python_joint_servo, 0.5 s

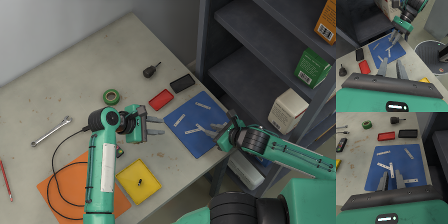R joints 30 -4 -70 84 7 -50 -154, 501 270 46, 47 60 -64, 79 -62 0, 21. L joints -15 48 23 106 97 -85 91, 444 441 169, 27 -70 -66, -96 -12 -27, 26. Torso joints 734. Camera -99 355 1279, 47 5 -88, 6 -100 -2
right.servo_j([0.525, -0.066, -1.230, 1.459, 0.130, -0.879, -2.692])
right.gripper.move(0.021)
left.servo_j([-0.255, 0.844, 0.399, 1.850, 1.701, -1.482, 1.588])
left.gripper.move(0.026)
torso.move(0.734)

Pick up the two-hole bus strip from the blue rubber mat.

right.servo_j([0.538, -0.066, -1.285, 1.375, 0.092, -0.748, -2.617])
left.servo_j([-0.255, 0.843, 0.399, 1.850, 1.701, -1.482, 1.587])
